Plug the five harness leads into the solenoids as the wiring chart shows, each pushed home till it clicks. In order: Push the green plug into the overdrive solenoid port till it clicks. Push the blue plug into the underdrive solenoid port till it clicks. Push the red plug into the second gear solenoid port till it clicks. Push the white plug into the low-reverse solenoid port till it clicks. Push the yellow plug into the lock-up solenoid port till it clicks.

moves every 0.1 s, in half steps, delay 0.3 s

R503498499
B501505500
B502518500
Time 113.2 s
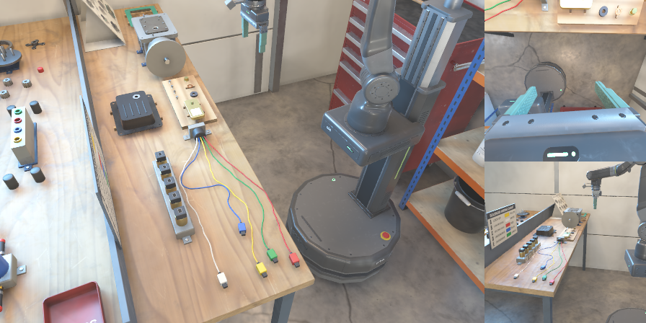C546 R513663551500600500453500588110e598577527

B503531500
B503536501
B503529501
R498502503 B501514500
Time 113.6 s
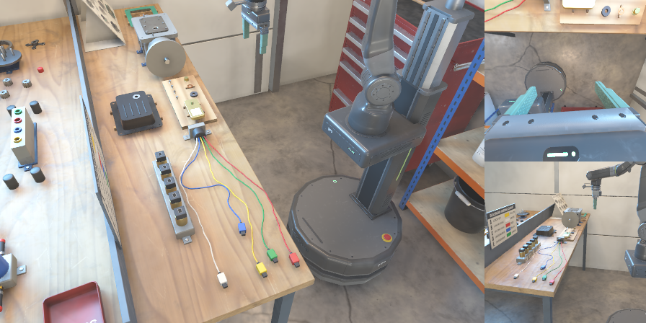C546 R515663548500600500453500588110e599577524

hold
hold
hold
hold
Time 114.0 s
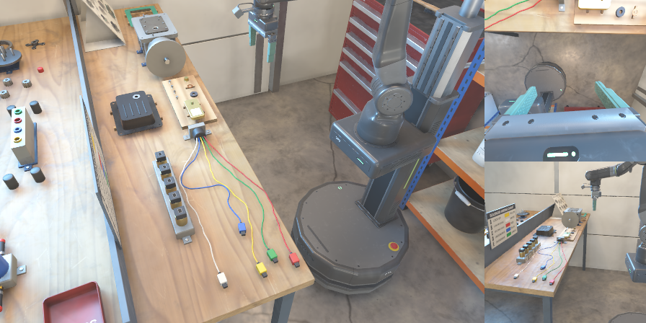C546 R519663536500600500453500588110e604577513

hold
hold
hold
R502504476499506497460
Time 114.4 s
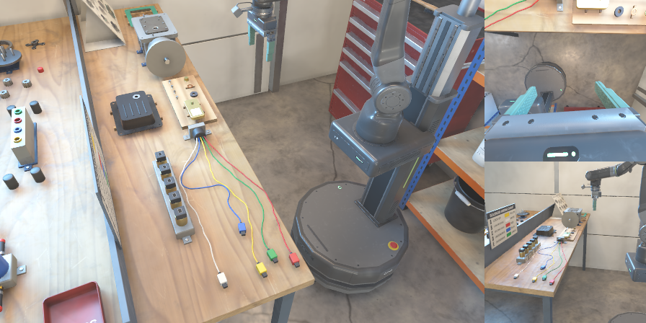C546 R519663538500600500453500588110e603577513

R501508450498514492460
R501514422495522488460
R499518402495528485460
R500520392496530484460
R501520387494530483477
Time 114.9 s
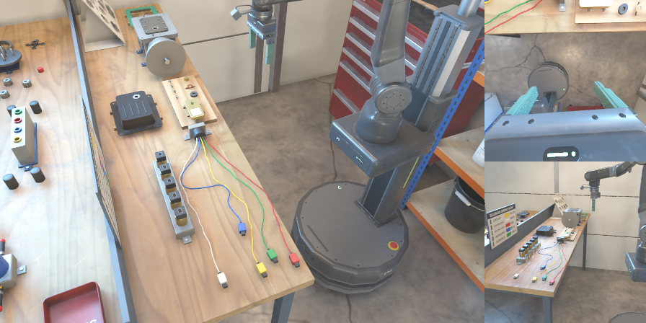C546 R519664533503600499457502590095e603577512

R502520388494530483500
R502520388494532483500
R502520388493532484500
R501520387493532484500
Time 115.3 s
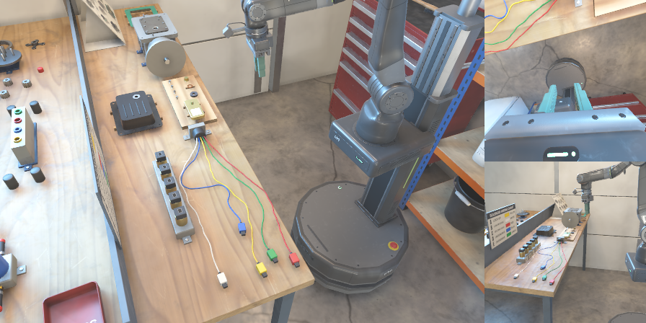C546 R518668510514599494479509597032e597578507

R501520387492532482500
R501520387492532482500
R501520390493532484500
R502520388493532484500
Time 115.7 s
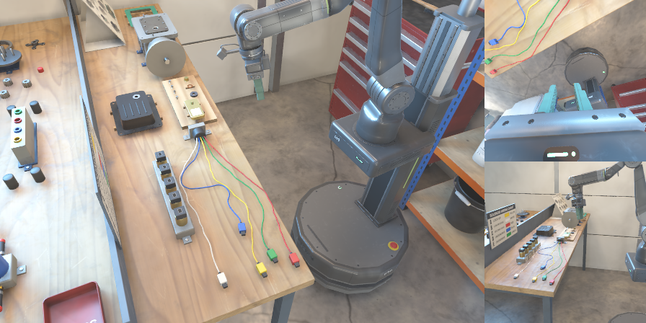C546 R518673485524596485504514599032e590581501

R501520387491532483500
R500520389492532482500
R500518389494532483500
R501520387493532484500
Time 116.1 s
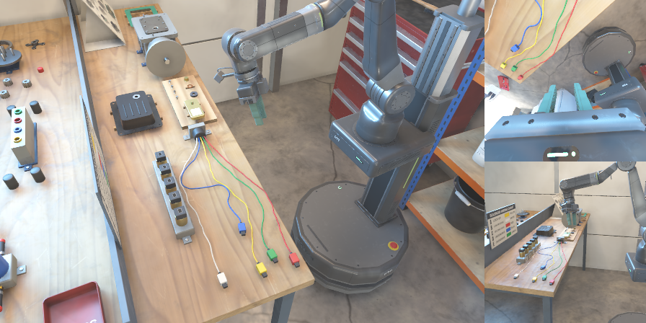C546 R518678461532591475530516594032e583585493

R501520387493534484500
R500520389491534483500
R500520389491532483500
R501526390493532484500
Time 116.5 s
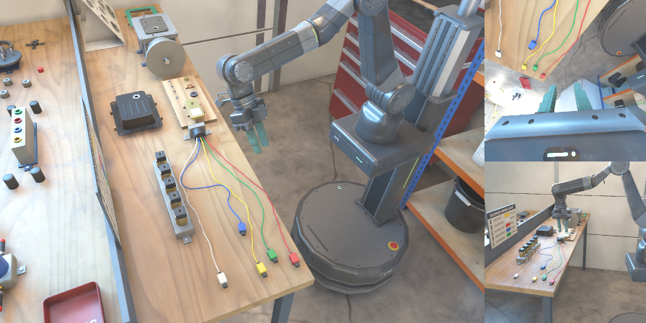C546 R518682436536586463553514584032e577590484

R507538396493532484500
R511550405493532484500
R515562418493532484500
R519568432493530484500
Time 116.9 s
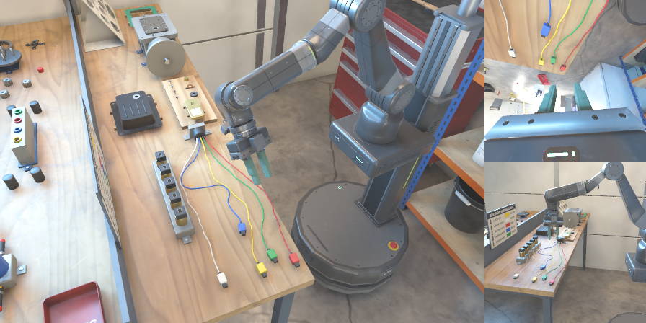C546 R518688411536579450573509567032e572596475

R518556453494520490500
R512540472498512496500
R506518490
R503506499
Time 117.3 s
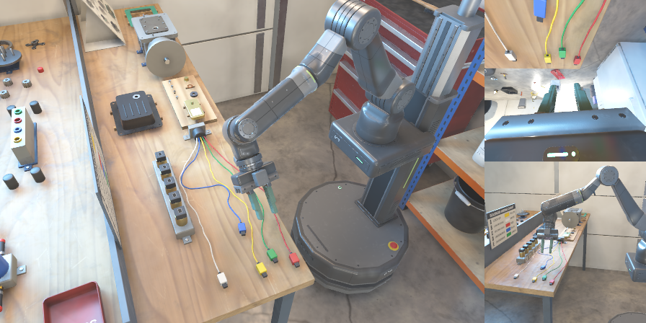C546 R522701392533572439587501549032e569603466

hold
hold
hold
hold
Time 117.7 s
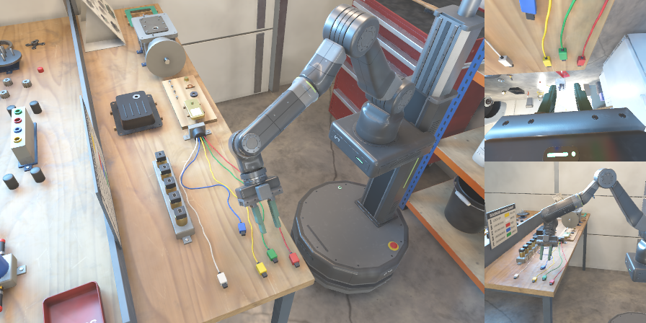C546 R523706388531571437590500544032e568605463

R501496503
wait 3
R502502501
R502516501e498518499
R501532503e498536499
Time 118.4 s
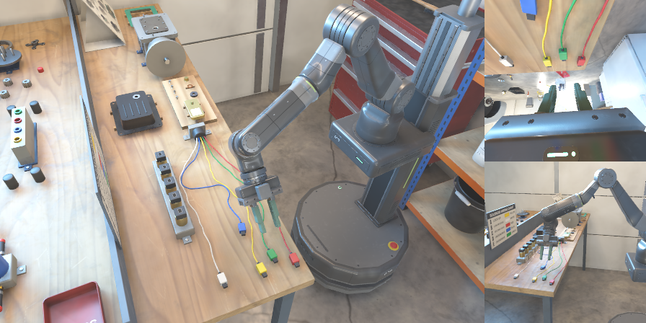C546 R523706389531571437590500544032e568605463

R501544503e498546499
R502546501e497546498
R502544501e497544498
R502536501e500540500
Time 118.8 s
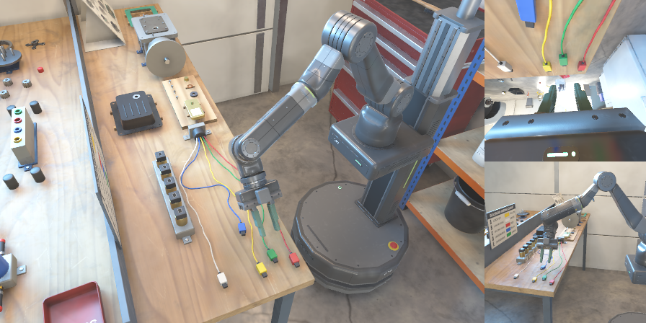C546 R523712389531571437590500544032e568609463

R501520503e502532504
hold
hold
hold
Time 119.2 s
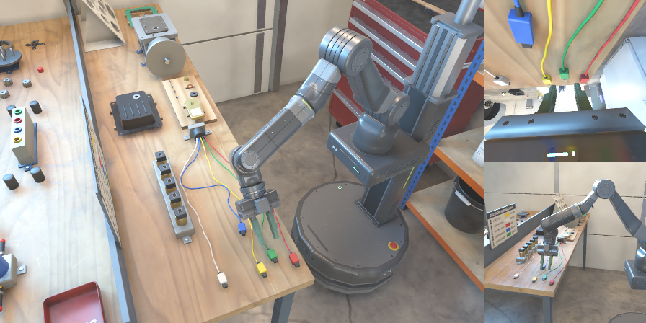C546 R523721389531571437590500544032e568619463

R502502501
hold
R504504498
R505512491
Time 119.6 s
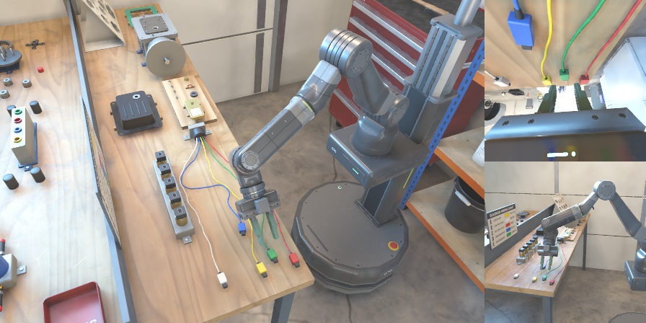C546 R523721389531571437590500544032e568620463

R508524486
R511530481
R511530481
R508524486
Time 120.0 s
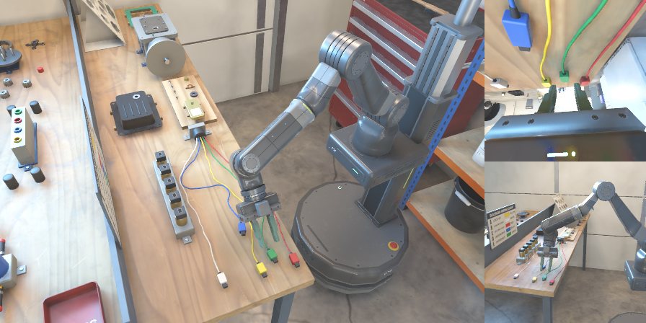C546 R524723387531571437590500544032e568621462

R505516491
hold
hold
R501498503500500500468
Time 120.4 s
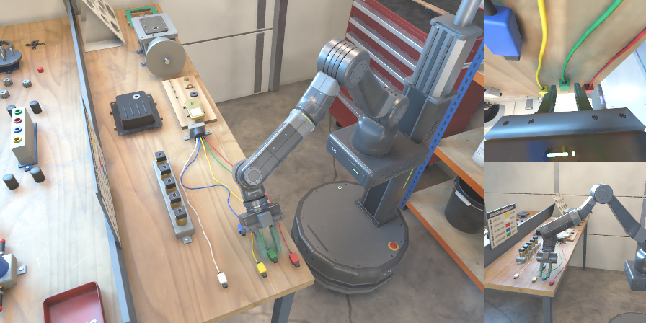C546 R526729383531571437590500544032e567624459

hold
hold
hold
hold
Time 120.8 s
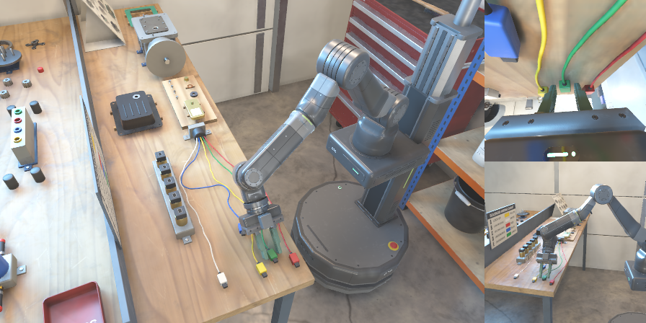C546 R526730383531571437590500544029e567625458

hold
R498480508501498503500
R494458515503494506500
R490436522505488515500
R487424527509482524500
R479420532511480529500
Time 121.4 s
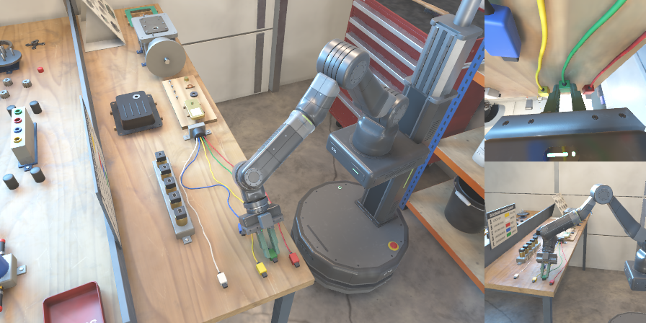C546 R525729384531571437590500545019e567624459

R471424539511480529500
R460436546511480529500
R453448554511478529500
R447460555511478529500
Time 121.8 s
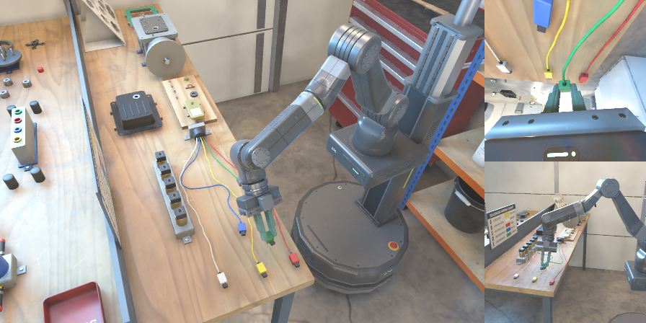C546 R522713389526580445583511555019e574616464

R444466557511480529500
R443476559512480528500
R443482559512478528500
R441486558511478529500
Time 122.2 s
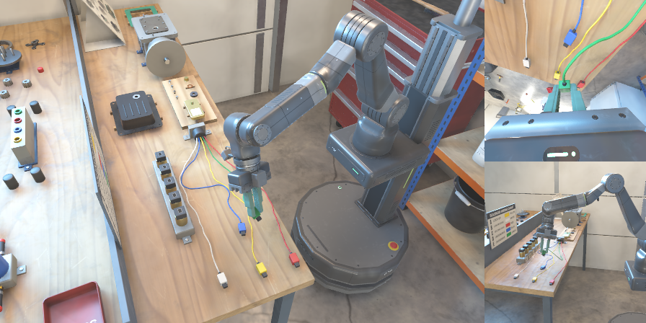C546 R512702400515588455569523569019e577611469

R441488558511480529500
R443490559512480530500
R441490558512480530500
R441492558511480529500
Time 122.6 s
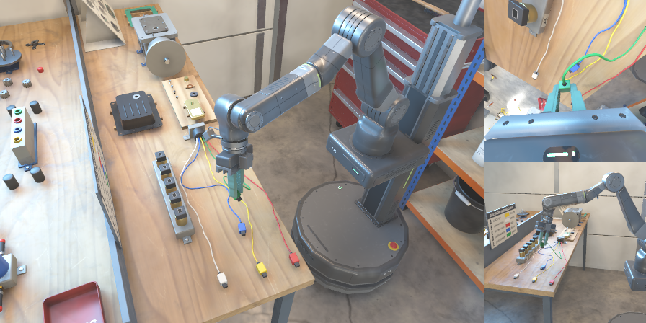C546 R499697413502593464550530581019e576610473

R441492558511480529500
R443492559511480529500
R443492559511480529500
R444494557511478529500
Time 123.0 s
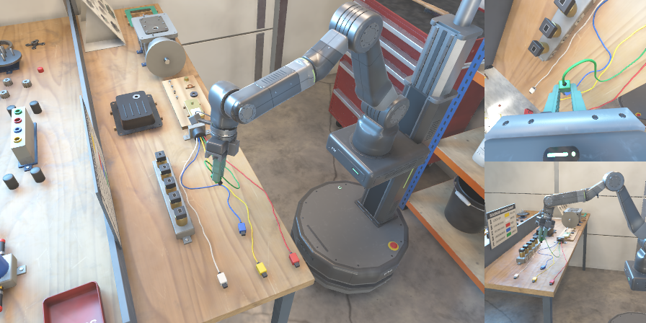C546 R485696425486595472530531590019e575609476

R444494557511478529500
R444494560511480529500
R444494560511480529500
R444496557511480532500
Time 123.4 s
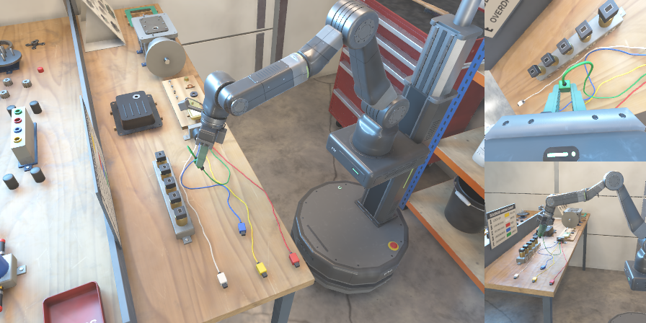C546 R472694438470592475508528596019e573609480

R442500556511480532500
R441506554511480529500
R440514548511480529500
R440528535511480529500
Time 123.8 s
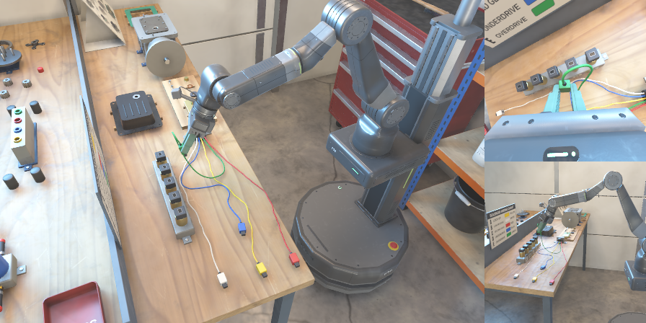C546 R459694451453585477487519597019e571609485

R448538523510482527500
R461536512508488518500
R475528504503494511500
R489514498
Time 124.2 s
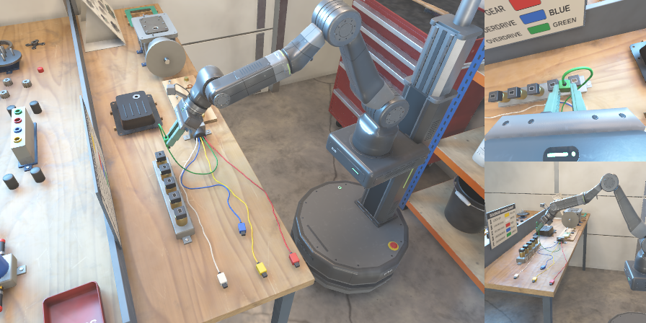C546 R446697461439575475469506595019e564613488

hold
hold
hold
hold
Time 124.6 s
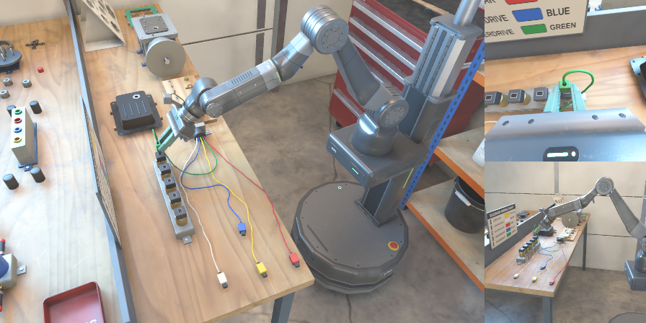C546 R439704462434570473463500593019e558617488

hold
R503498499500498500500
hold
R503498499
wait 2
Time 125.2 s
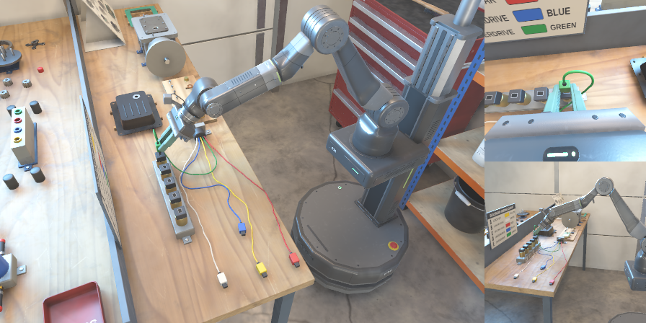C546 R439704462434570473462500593019e559617488

hold
R501504503
R500508504
R501510503
R502510501
R502512501
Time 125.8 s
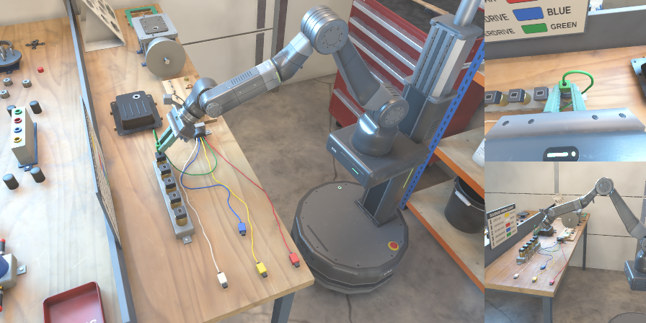C546 R439705462434570473462500593019e558617488

R502514501
R502518501
R503524499
R503526499
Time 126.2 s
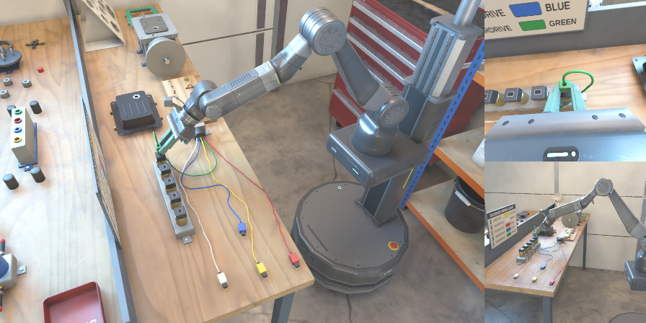C546 R439707463434570473462500593019e557618488

R503530499
R502530501
R502522501
R502512501
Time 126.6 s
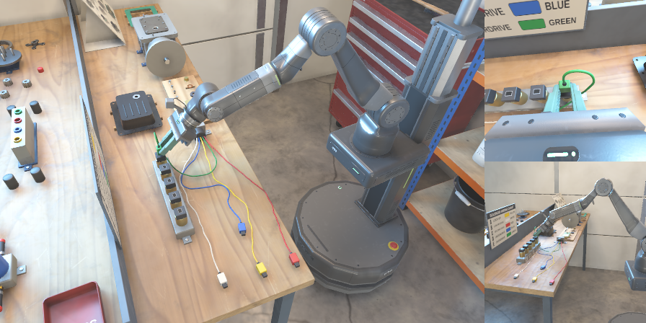C546 R439709463433569473462500593019e557619488

R502504501
R502500501
hold
hold
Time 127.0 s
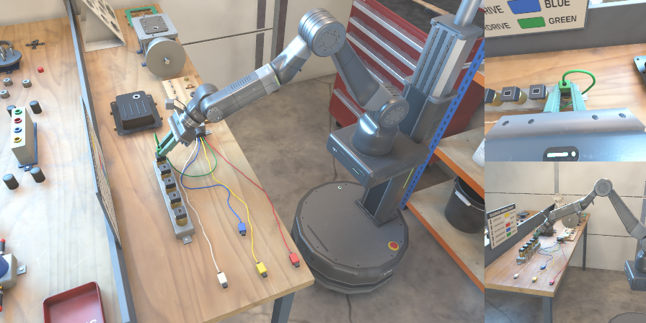C546 R439709463433569473462500593019e556619488

R502500501501500498513
hold
hold
hold
hold
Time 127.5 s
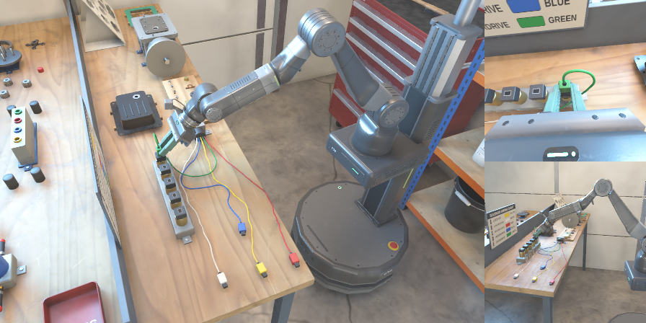C546 R439709463434570473462500593019e557619488

hold
R503498499
hold
hold
hold
